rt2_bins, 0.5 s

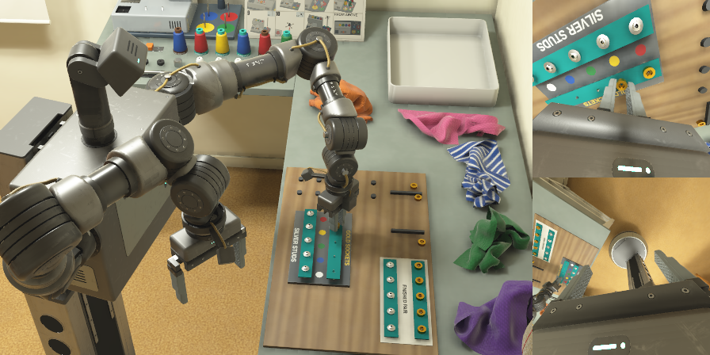R 372 -212 456, 0 0 -100, -50 -86 0, 110. L 435 374 54, 0 0 -100, 36 93 0, 18. Base. Camera 790 -994 1452, -28 70 -66, 94 35 -3

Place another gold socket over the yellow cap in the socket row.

0 128 128 128 128 128 128 0 128 128 123 128 128 128 220 128 128 128
